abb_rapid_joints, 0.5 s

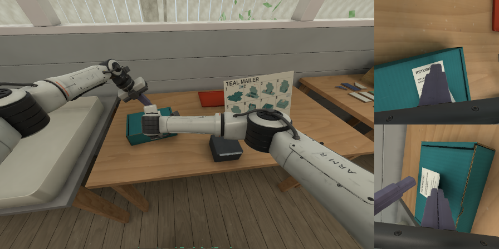R joints 76 -7 -97 72 -151 64 -10, 604 163 911, 73 23 -64, -61 -18 -77, 0. L joints 86 24 -94 40 -69 65 -155, 696 191 922, 24 -38 -89, 21 -88 43, 0. Torso joints 378. Base. Head 0 46. Camera 151 0 1348, 70 0 -72, 0 -100 0
T_ROB_R: MoveAbsJ [76.4,-7.0,-97.0,71.6,-151.1,63.6,-10.2], vmax, fine, tool0;
T_ROB_R: g_MoveTo 0.0;
T_ROB_L: MoveAbsJ [86.3,24.4,-93.6,39.9,-68.6,64.8,-154.7], vmax, fine, tool0;
T_ROB_L: g_MoveTo 0.0;
Set_torso [378.2];
Set_base [0.0,0.0,0.0];
Set_head [-0.1,45.9];

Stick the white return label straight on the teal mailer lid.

T_ROB_R: MoveAbsJ [75.9,-7.2,-97.2,71.1,-151.3,63.1,-10.2], vmax, fine, tool0;
T_ROB_L: MoveAbsJ [83.0,21.8,-93.1,35.8,-68.6,62.6,-157.3], vmax, fine, tool0;
Set_base [0.0,0.1,0.0];
Set_head [-0.2,45.9];
